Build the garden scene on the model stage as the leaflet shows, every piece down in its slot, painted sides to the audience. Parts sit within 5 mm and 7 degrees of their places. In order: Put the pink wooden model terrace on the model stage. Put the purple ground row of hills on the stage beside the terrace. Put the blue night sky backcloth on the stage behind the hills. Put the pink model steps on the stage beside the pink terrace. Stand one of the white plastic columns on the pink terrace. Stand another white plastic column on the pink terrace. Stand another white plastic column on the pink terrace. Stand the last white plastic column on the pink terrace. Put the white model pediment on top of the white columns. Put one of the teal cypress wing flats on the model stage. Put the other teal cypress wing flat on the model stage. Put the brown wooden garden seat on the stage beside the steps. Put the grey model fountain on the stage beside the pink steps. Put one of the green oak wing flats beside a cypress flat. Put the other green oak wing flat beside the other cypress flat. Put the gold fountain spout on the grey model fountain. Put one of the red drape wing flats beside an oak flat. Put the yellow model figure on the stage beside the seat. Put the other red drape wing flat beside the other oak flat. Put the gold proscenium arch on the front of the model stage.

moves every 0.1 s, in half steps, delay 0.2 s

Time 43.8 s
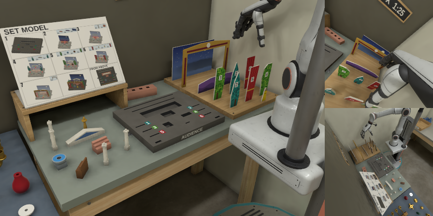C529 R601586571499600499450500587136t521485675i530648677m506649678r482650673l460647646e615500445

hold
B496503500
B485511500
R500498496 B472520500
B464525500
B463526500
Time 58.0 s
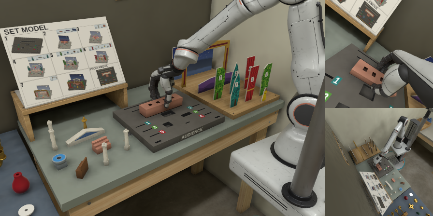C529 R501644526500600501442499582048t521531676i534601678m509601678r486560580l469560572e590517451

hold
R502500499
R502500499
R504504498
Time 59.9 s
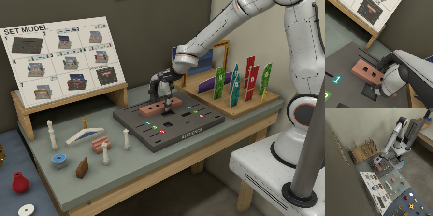C529 R501648526500600501442499582052t521529677i534602678m509603678r486560580l469560572e588518453

R503498501t500495500i500506500m500505500r500500504l501498504
Rt500496500m500505500r500498505l500498504
Rr500496506l501497508
Rr500498508l500499505
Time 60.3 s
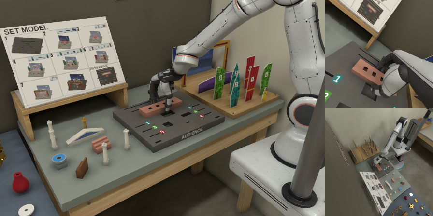C529 R501648526500600501442499582062t521525677i534608678m509608678r486559583l469558575e588518453

Rl500500504
Rr500501505l501500502
Rr500500503l501500502
R502496499r500500503l501500502
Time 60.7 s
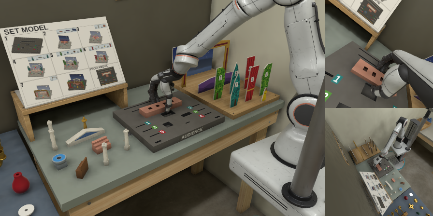C529 R501648526500600501442499582064t521524677i534609678m509609678r486557591l469557581e588518453

R502490499l500500502
R502480499l500499502
R503474501501500502500
R503472501
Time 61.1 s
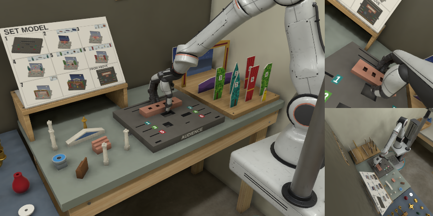C529 R501646526500600501442499582064t521524677i534609678m509609678r486557594l469556584e589518452

R502478499
R502488499
Rl501500500
hold
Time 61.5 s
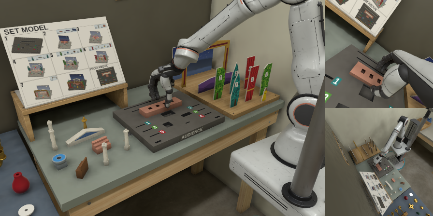C529 R501642526500600501442499582064t521524677i534609678m509609678r486557594l469555584e591517451

hold
R507470505t500506500i500494500m500494500
R519442515t500511500i500488500m500489500
R544436538t500512500i500487500m500488500
R569452561t500511500i500487500m500488500
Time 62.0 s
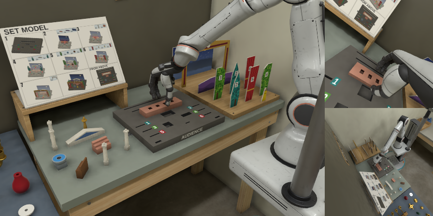C529 R502636527500600501442499582052t521529677i534603678m509603678r486557594l470556584e594516449

R583468575t500510500i500494500m500489500
R589482578t500509500i500493500m500494500
R592488579t500504500m500496500
R591490577501502497500t500499500i500498500m500499500
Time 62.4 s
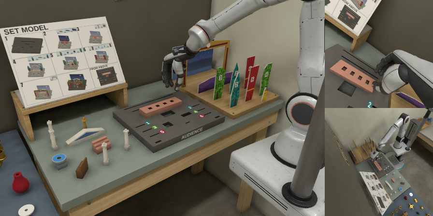C529 R519629541499600500442499582026t521543677i534591678m509589678r486557594l470556584e601515448

R591490577t500504499i499496499m500496499r500500499l500500499
R591490577t500502500i500499500m500499500l500500501
R591490577l500500501
R588490577i500501500
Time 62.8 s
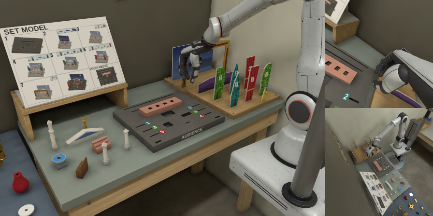C529 R538627558499600500442500582019t522546676i534586678m509586678r486557594l470556584e604515453

R588490577
R590490576
R590490576501500497500
R587492575
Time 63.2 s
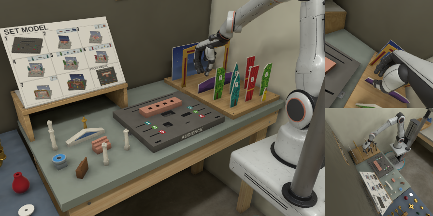C529 R557625575499600500442499582020t521546677i534587678m509587678r486557593l470556585e606517461

R583500572
R574514563
R549532540
R522542516
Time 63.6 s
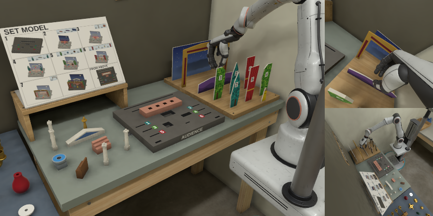C529 R575625590499600500442500581020t521546677i534587678m509587678r486557593l470556585e610521472

R504528500502500499500
hold
hold
hold
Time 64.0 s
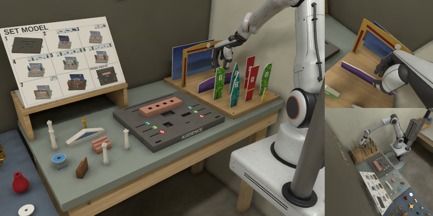C529 R578631593499600500442500581020t521546677i534587678m509587678r486557593l470556585e610523476

R499500498
hold
R499500498
R498500496
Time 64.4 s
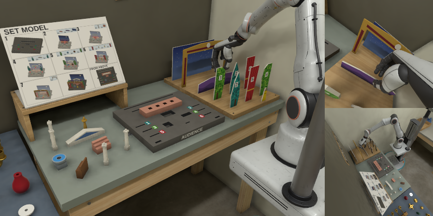C529 R578631593500600500442500581020t521546677i534587678m509587678r486557593l470556585e610523476

hold
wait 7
R501496497
hold
hold
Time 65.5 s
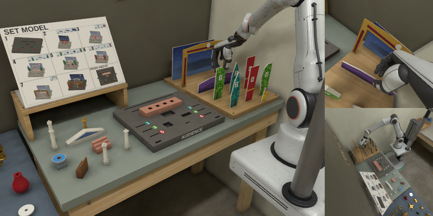C529 R578632593500600500442500581020t521546677i534587678m509587678r486557593l470556585e610523476

hold
R499518498
R499536498498498501500
R499540498
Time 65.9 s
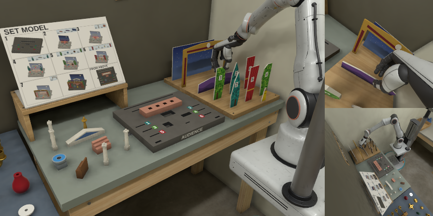C529 R578633592500600500442500581020t521546677i534587678m509587678r486557593l470556585e610523476

R500528500
R501514497
R501504497
hold
